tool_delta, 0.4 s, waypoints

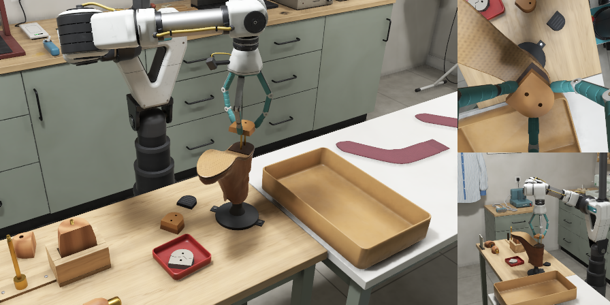R 45 590 1127, 0 100 0, 26 0 96, 50, tips 0 -30 199, 26 17 199, -29 16 199. Camera 862, 1 51 86, 100 -1 0

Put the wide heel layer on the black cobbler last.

R501500511500500499485t500516496i480489494m522486493
